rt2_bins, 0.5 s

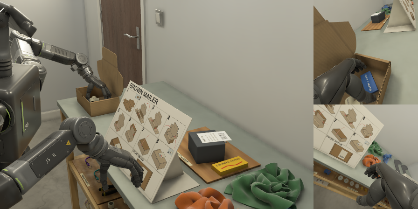R 411 -251 957, 0 1 -100, 93 37 0, 69, tips 15 5 124, 21 88 125, 4 89 126, -13 89 122, -28 89 109. L 220 570 864, -5 -25 -97, -98 21 0, 83, tips 15 1 124, 21 -95 125, 4 -97 125, -13 -98 122, -27 -94 107. Base. Camera 519 -1128 1571, 0 92 -39, 100 0 -1

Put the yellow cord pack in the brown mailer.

0 125 103 133 129 129 165 72 128 128 128 128 128 128 128 128 128 128 128 128 128 128 128 141 82 188 129 127 126 39 128 128 128 128 128 128 128 129 128 128 129 128 128 128 128 128 128 128
